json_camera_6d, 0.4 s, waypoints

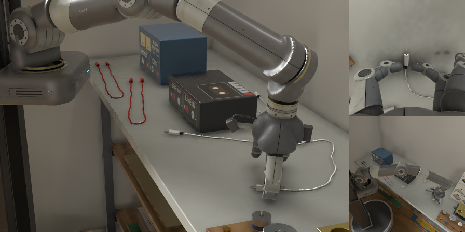R 196 147 1205, -6 89 46, 15 -44 88, 19, tips 0 -22 157, 30 120 161, 0 20 160, -30 120 161. Base. Camera 571, -1 -94 -35
{"arm": {"position": [0.196, 0.147, 1.205], "rotation": [-0.987, -0.124, 0.104, 0.149, -0.443, 0.884], "gripper": 0.019, "thumb": [0.000, -0.022, 0.157], "index": [0.030, 0.120, 0.161], "middle": [0.000, 0.020, 0.160], "ring": [-0.030, 0.120, 0.161]}, "base": [0.000, 0.000, 0.000]}

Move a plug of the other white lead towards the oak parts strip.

{"arm": {"position": [0.200, 0.117, 1.215], "rotation": [-0.988, -0.113, 0.106, 0.145, -0.440, 0.886], "gripper": 0.035, "thumb": [0.000, -0.033, 0.157], "index": [0.030, 0.124, 0.157], "middle": [0.000, 0.030, 0.160], "ring": [-0.030, 0.125, 0.157]}, "base": [0.000, 0.000, 0.000]}
